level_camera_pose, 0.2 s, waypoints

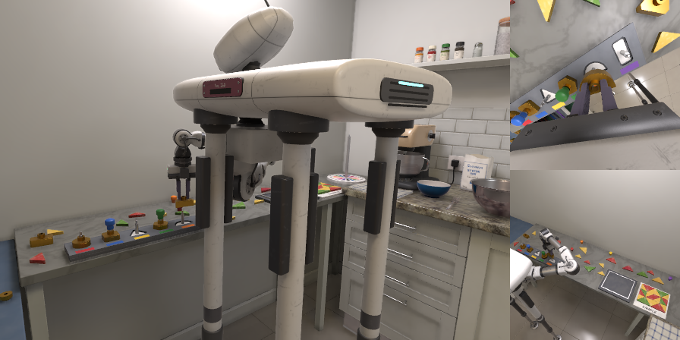R -270 329 1160, -1 100 0, 94 1 35, 20. Base. Camera 1320, 0 19 98, 100 -2 0
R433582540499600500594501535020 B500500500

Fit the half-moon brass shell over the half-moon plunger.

R431585539500600500588500548000
